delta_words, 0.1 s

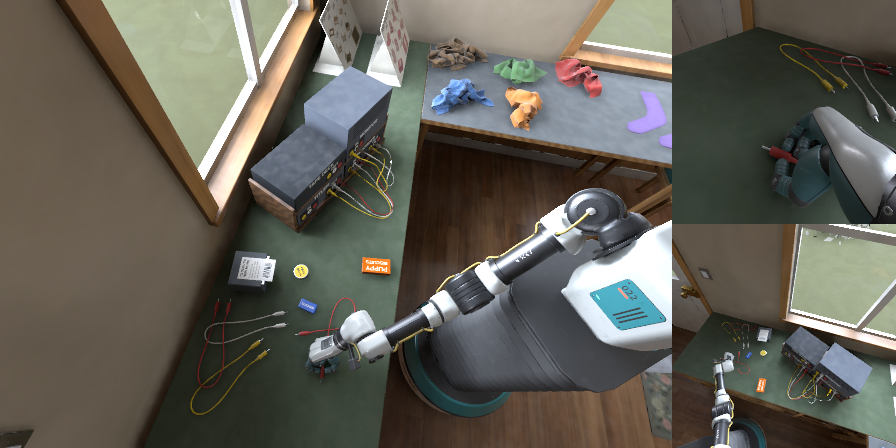R -10 1058 56, -1 86 -50, -100 0 2, 3, tips 18 32 106, 18 57 108, 7 43 74, -10 40 66, -21 39 59. Base. Camera 1054, 3 88 48, 100 -3 0

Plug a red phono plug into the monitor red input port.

R right 1 down 2 tipaway 0 close 3t501507497i501494496m500500497r500500497l500500498 B500500500
